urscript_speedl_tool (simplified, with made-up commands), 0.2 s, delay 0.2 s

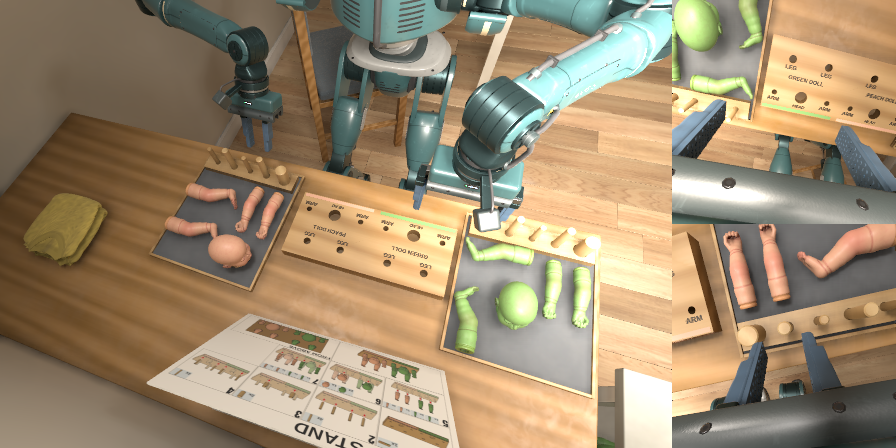R -231 626 524, -13 93 -35, -94 0 34, 36. L 149 499 262, 0 100 0, -95 0 32, 110. Base. Camera 755, -8 90 44, 100 8 0

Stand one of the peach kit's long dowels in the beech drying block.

right: speedl(in_tool([-0.002, 0.003, 0.011, 0.00, 0.00, 0.00]), a=5)
right: rq_move(172)
left: speedl(in_tool([0.000, 0.000, 0.000, 0.00, 0.00, 0.00]), a=5)
left: rq_move(0)
set_base([0.000, 0.000, 0.00])
